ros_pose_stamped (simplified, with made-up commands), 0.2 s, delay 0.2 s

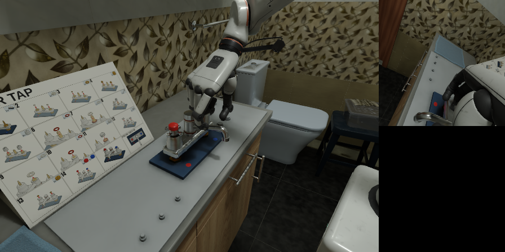R 516 87 140, 0 0 -100, 4 100 0, 33, tips 22 29 161, 22 104 163, 9 62 106, -14 57 94, -30 56 84. Base. Camera 192 515 453, 60 -61 -52, -72 -69 -2
pose: {position: {x: 0.5157, y: 0.0868, z: 0.1401}, orientation: {x: 0.018, y: 1.000, z: 0.002, w: 0.000}}
gripper: {position: 0.0331}
thumb: {thumb_x: 0.0219, thumb_y: 0.0287, thumb_z: 0.1608}
index: {index_x: 0.0222, index_y: 0.1044, index_z: 0.1625}
middle: {middle_x: 0.0089, middle_y: 0.0617, middle_z: 0.1057}
ring: {ring_x: -0.0138, ring_y: 0.0569, ring_z: 0.0937}
little: {little_x: -0.0299, little_y: 0.0556, little_z: 0.0843}
base: {forward: 0.0000, left: 0.0000, turn_left: 0.000}

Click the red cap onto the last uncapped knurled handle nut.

pose: {position: {x: 0.5183, y: 0.0902, z: 0.1190}, orientation: {x: 0.018, y: 1.000, z: 0.002, w: 0.006}}
thumb: {thumb_x: 0.0218, thumb_y: 0.0284, thumb_z: 0.1609}
index: {index_x: 0.0221, index_y: 0.1043, index_z: 0.1623}
middle: {middle_x: 0.0089, middle_y: 0.0616, middle_z: 0.1051}
ring: {ring_x: -0.0139, ring_y: 0.0574, ring_z: 0.0934}
little: {little_x: -0.0296, little_y: 0.0558, little_z: 0.0839}
base: {forward: 0.0000, left: -0.0001, turn_left: 0.000}
